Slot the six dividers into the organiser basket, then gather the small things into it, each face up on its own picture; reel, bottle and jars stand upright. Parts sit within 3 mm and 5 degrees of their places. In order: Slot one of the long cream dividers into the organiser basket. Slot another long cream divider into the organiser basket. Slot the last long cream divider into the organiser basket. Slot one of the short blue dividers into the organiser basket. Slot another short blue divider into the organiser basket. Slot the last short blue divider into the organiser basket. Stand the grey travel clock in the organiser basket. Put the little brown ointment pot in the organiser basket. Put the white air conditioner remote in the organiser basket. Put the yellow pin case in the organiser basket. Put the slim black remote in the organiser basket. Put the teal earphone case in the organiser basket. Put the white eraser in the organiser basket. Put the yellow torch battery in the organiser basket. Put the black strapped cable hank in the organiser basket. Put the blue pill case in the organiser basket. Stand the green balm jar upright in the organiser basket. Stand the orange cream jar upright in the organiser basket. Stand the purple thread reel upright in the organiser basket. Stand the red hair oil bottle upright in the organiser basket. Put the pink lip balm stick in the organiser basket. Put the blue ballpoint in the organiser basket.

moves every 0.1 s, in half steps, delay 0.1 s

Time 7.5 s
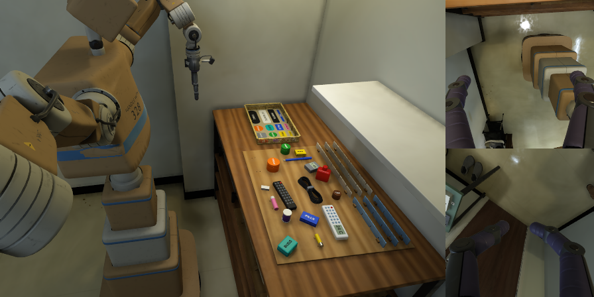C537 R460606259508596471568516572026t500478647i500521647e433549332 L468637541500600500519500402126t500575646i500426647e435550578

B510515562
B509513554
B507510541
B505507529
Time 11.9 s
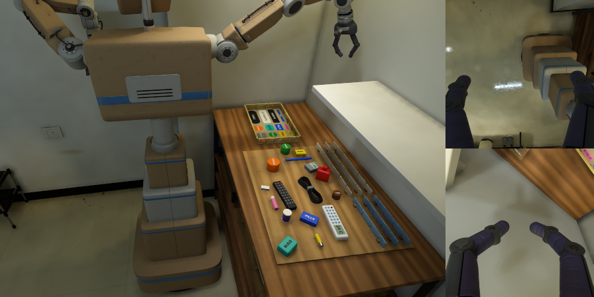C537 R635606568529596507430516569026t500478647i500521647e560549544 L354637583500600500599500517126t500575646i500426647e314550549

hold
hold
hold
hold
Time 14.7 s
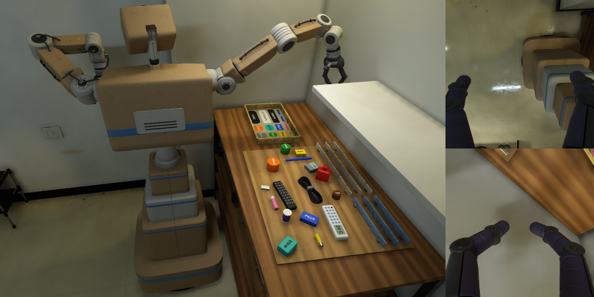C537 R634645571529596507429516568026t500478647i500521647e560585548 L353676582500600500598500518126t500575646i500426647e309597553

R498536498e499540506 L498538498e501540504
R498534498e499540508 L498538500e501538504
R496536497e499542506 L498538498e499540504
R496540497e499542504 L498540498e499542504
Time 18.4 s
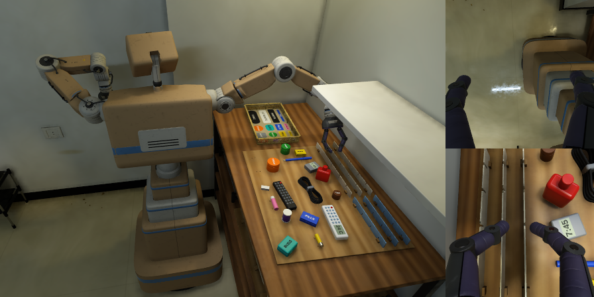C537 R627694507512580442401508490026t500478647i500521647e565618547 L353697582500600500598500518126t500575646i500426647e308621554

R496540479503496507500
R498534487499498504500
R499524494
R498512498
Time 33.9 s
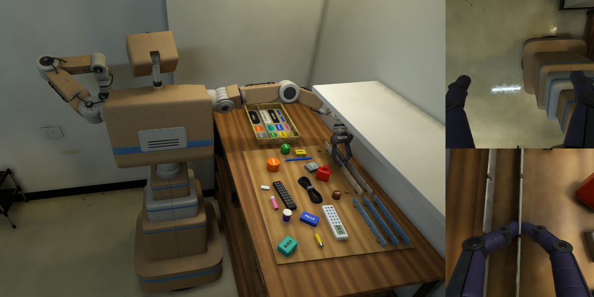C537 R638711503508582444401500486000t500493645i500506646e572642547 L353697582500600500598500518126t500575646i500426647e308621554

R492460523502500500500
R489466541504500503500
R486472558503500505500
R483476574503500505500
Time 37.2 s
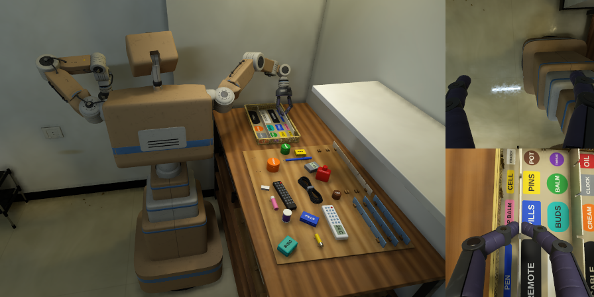C537 R586703601503584446401497489000t500493645i500506646e537628599 L353697582500600500598500518126t500575646i500426647e308621553

hold
R499496496
R497498495502502502500
hold
R498500498
R498502498
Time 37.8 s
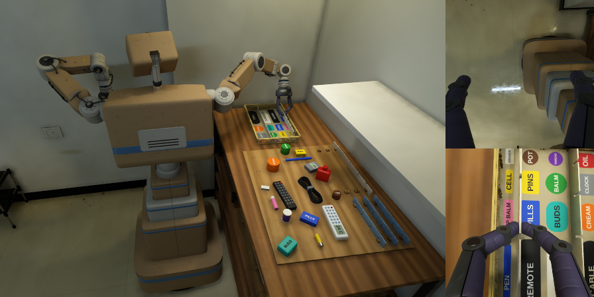C537 R586703601502584446401496490000t500493645i500506646e538628598 L353697582500600500598500518126t500575646i500426647e308621553

R497504495
R497504495
R499504494
R499504492
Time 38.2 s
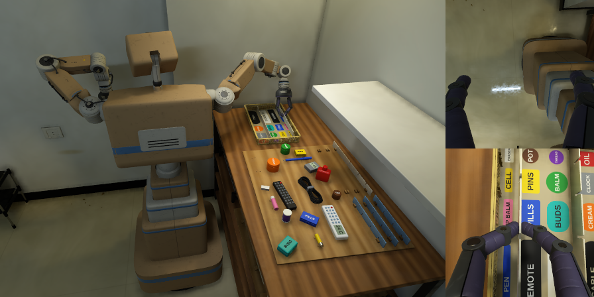C537 R586704601502584446401496490000t500493645i500506646e538628598 L353697582500600500598500518126t500575646i500426647e308621553

R499506494498500500500
R498508498496500499500
R498508500
R496508499498500500500
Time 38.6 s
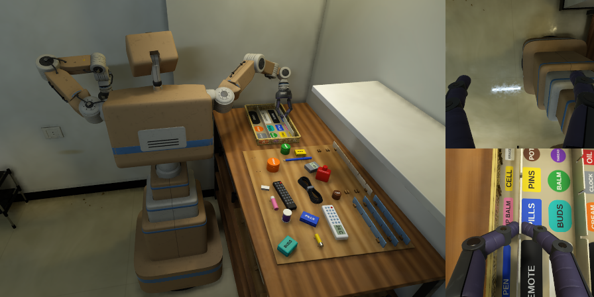C537 R586706600502583445401496490000t500493645i500506646e539630599 L353697582500600500598500518126t500575646i500426647e308621553

R498506498
R498506498
R498508500
R498508500
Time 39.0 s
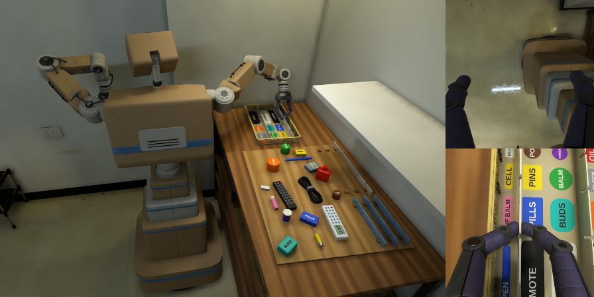C537 R586709600502583444401496490000t500493645i500506646e539632600 L353697582500600500598500518126t500575646i500426647e308621553

R498508500
R498508498
R499508496
R499506496
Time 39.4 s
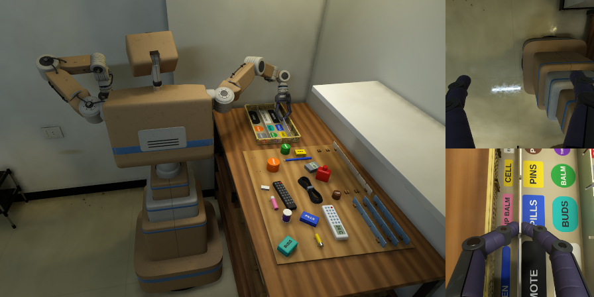C537 R586711600502583444401496490000t500493645i500506646e539634600 L353697582500600500598500518126t500575646i500426647e308621553

R496506497
R496506497
R498506498
R498506498
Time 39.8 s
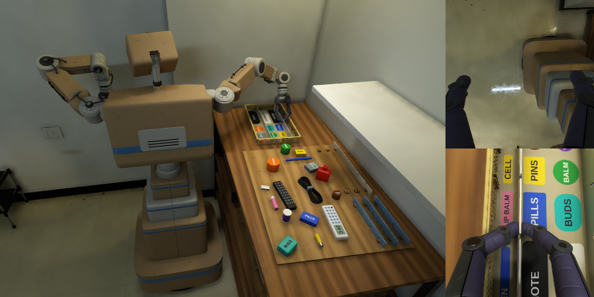C537 R586714600502583444401496490000t500493645i500506646e540635600 L353697582500600500598500518126t500575646i500426647e308621553

R498496498
hold
hold
hold
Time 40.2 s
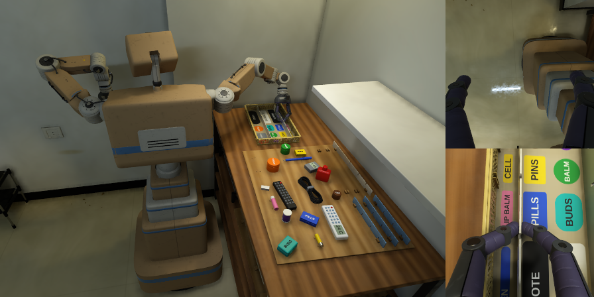C537 R586714600502583444401496490000t500493645i500506646e540635600 L353697582500600500598500518126t500575646i500426647e308621553

hold
hold
Rt500518490i500471482
Rt500508496i500487494
Rt500499500i500501500
Rt500497500i500503500
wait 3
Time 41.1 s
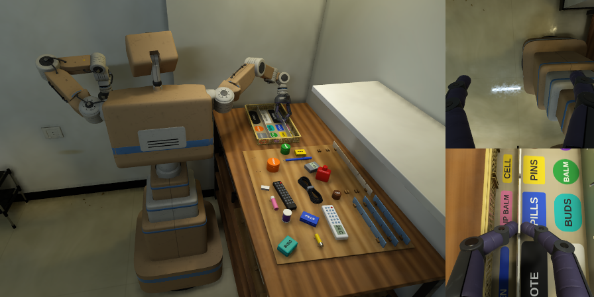C537 R586714600502583444401496490002t500490645i500509646e540635600 L353697582500600500598500518126t500575646i500426647e308621553

R499486496
R499474496
R496466497
R496466497
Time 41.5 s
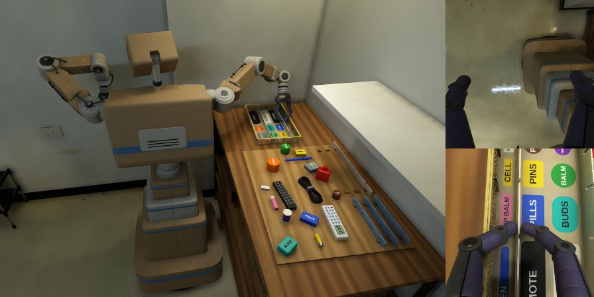C537 R586711600502583444401496490003t500489645i500509646e539634600 L353697582500600500598500518126t500575646i500426647e308621553

R498476498i500502500
Rt500499501
Rt500498501i500502501
hold
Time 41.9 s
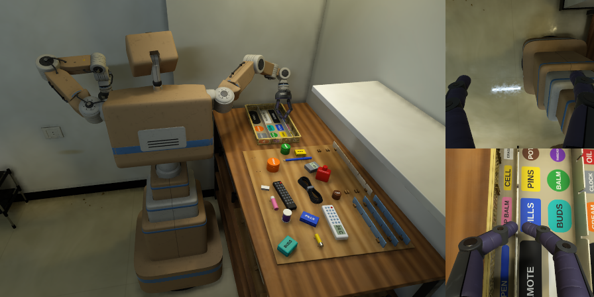C537 R586707600502583444401496490005t500489645i500511646e538631600 L353697582500600500598500518126t500575646i500426647e308621553

hold
hold
R507488485t500492500i500508500
R515480470502502500500t500491500i500509500
R529478450504502501500t500492500
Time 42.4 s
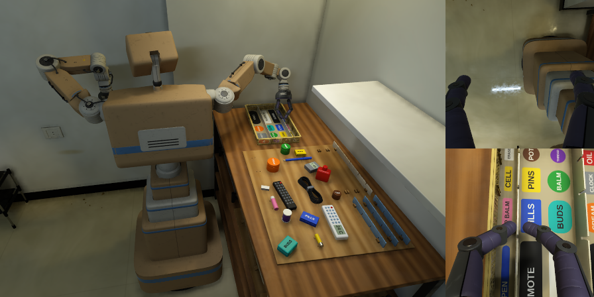C537 R586707600502583444401496490007t500488646i500512647e539631599 L353697582500600500598500518126t500575646i500426647e308621553

R545474431504502499500
R556472414506504499500i500502500
R564470402506504499500
R564470400507502497500
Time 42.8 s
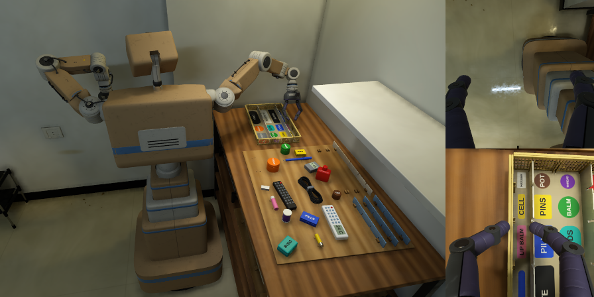C537 R597702586500585448400496492025t500479646i500520647e546624590 L353697582500600500598500518126t500575646i500426647e308621553

R565472398505502495500
R562480399503502494500
R565486398501500494500
R563492393499498492500
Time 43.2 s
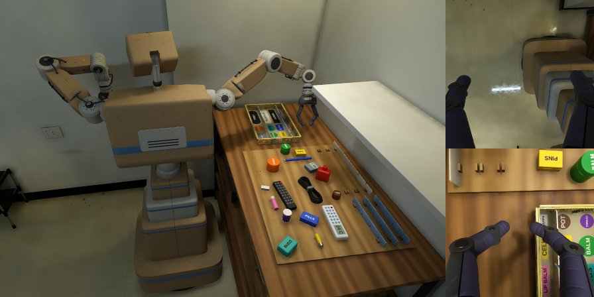C537 R612697564501587452400498494026t500479646i500521647e555620577 L353697582500600500598500518126t500575646i500426647e308621553

R563496393498498487500
R561502395498496487500
R559506395496496487500
R559510395495496485500
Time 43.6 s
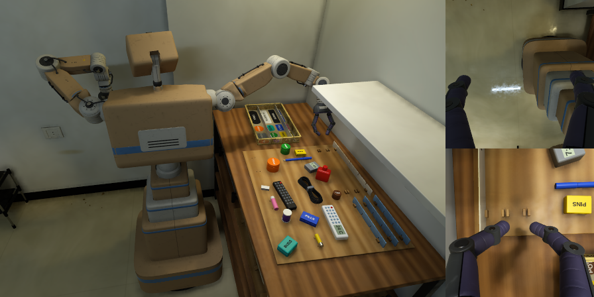C537 R624697545506587452400503493026t500479646i500521647e563622565 L353697582500600500598500518126t500575646i500426647e308621553

R559514397493496483500
R556516400493496484500
R550514409492496486500
R542512424494496487500
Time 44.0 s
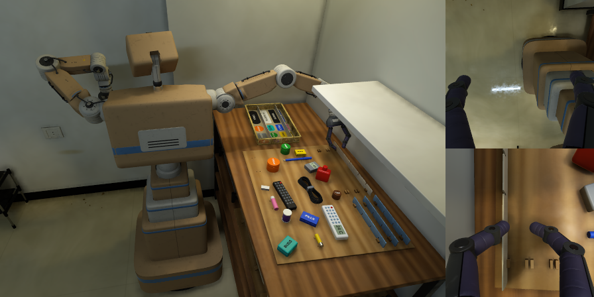C537 R639701520516584449401513490026t500479646i500521647e569630554 L353697582500600500598500518126t500575646i500426647e308621553

R533508441496496489500
R524504457497498491500
R517504471497498493500
R509508481
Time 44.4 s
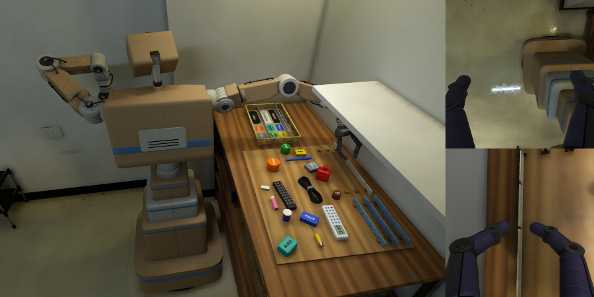C537 R647704507523582447403519488026t500479646i500521647e571637547 L353697582500600500598500518126t500575646i500426647e308621553

R504510490
R501506496500500498500
hold
hold
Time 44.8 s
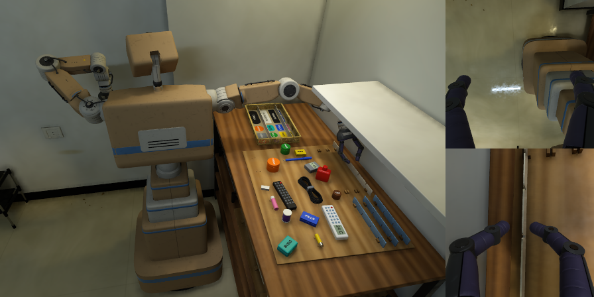C537 R649706504525580446403521487026t500479646i500521647e572639546 L353697582500600500598500518126t500575646i500426647e308621554

hold
R496514497t500505500i500494500
R496532497
R498532500t500505500
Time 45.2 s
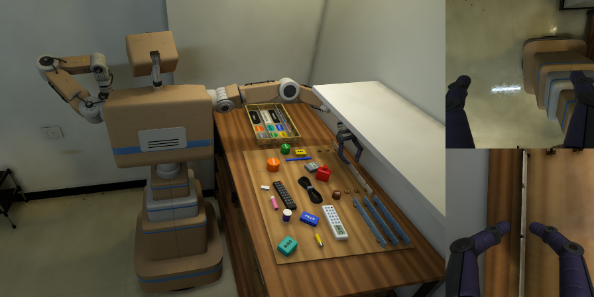C537 R649709504525580446403521487021t500481646i500519647e572640546 L353697582500600500598500518126t500575646i500426647e308621554

R498520500t500505500i500494500
R498508498t500505500i500494500
R498500498t500505500i500494500
Rt500505500i500494500
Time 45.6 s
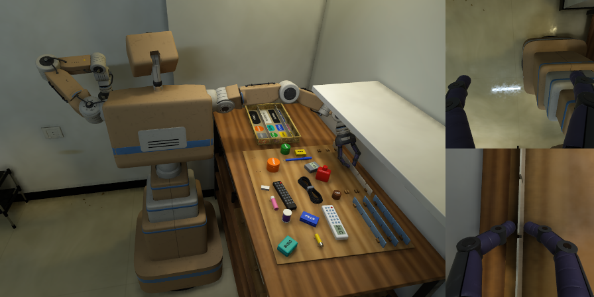C537 R649713504525580446403521487008t500487646i500512647e573643546 L353697582500600500598500518126t500575646i500426647e308621554

Rt500505500i500494500
Rt500505500i500494499
Rt500501500i500497499
Rt500509495i500485492
Rt500517490i500472483
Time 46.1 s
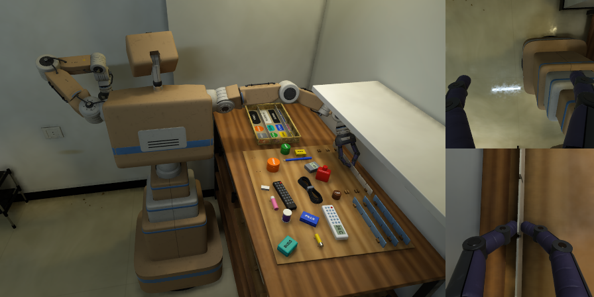C537 R649713504525580446403521487001t500491647i500508648e573643546 L353697582500600500598500518126t500575646i500426647e308621554

R498494498t500523486i500465476
R498480500i500466477
R498468500
R491470507500498500500
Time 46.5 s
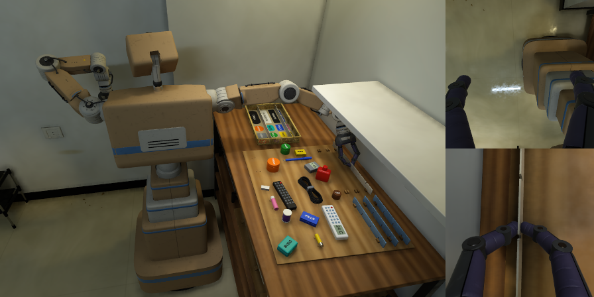C537 R649712504525580446403521487000t500493645i500506646e572642546 L353697582500600500598500518126t500575646i500426647e308621554

R481480515499498504500
R471480529501498506500
R460478544501498508500
R445474561500496514500
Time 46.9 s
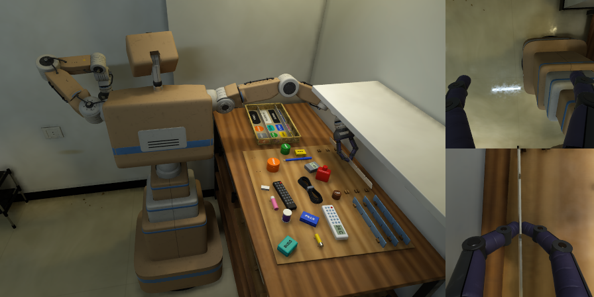C537 R646708507524581446403520486000t500494645i500507646e571634548 L353697582500600500598500518126t500575646i500426647e308621554

R432472573497494518500
R424470584499494518500
R420470588499496518500
R419474591499498518500
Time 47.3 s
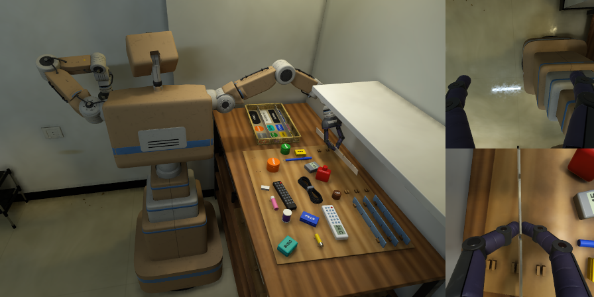C537 R632701523518582446402509481000t500494645i500507646e565622556 L353697582500600500598500518126t500575646i500426647e308621554

R421478590500498514500
R421482594502500513500
R422486596502502511500
R424492598
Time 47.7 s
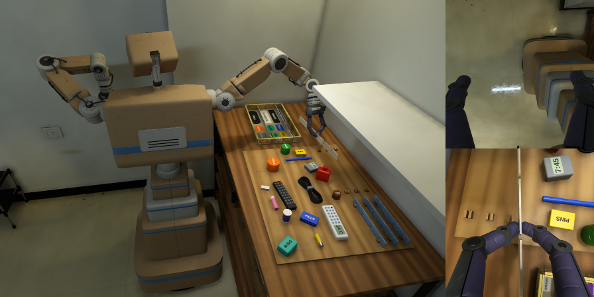C537 R614697544511583445402499478000t500494644i500507646e557613565 L353697582500600500598500518126t500575646i500426647e308621554

R427494595501504504500
R428498597502506502500
R428502599502508500500
R428504601502508498500
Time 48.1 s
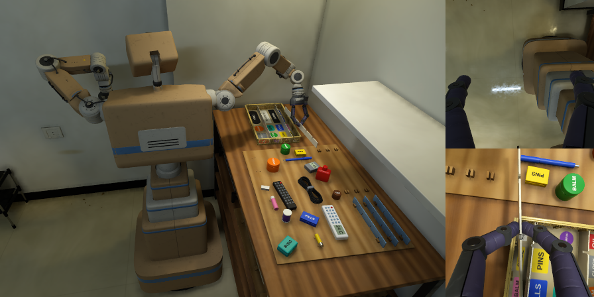C537 R600696563509583445402496479000t500494644i500507646e549610575 L353697582500600500598500518126t500575646i500426647e308621554

R430504599504508499500
R435506594504508499500
R441506583502508498500
R451508569502506498500
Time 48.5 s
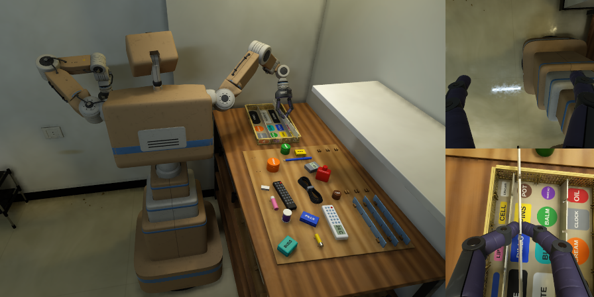C537 R582698587507583445401498484000t500494644i500507646e541613587 L353697582500600500598500518126t500575646i500426647e308621554

R462510552
R477512528
R490514512502502500500
R497508504
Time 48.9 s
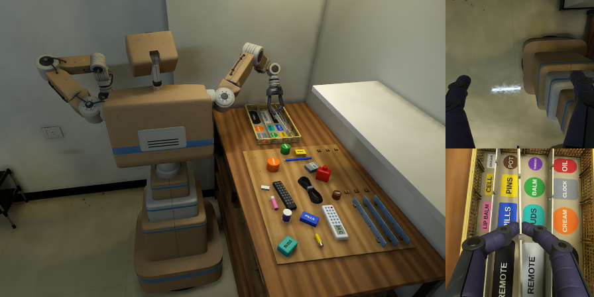C537 R574701599507583445401499487000t500494644i500507646e535617595 L353697582500600500598500518126t500575646i500426647e308621553

R498500500502502500500
hold
hold
R501498496502504502500
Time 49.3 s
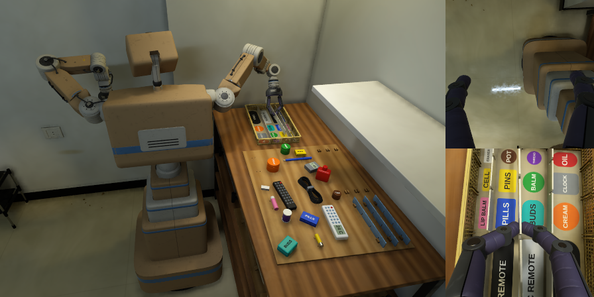C537 R573702600506584446401499488000t500494644i500507646e535618595 L353697582500600500598500518126t500575646i500426647e308621553

R503498494501506504500
R505500495501506504500t500520489i500466477
R503500496502506502500
hold
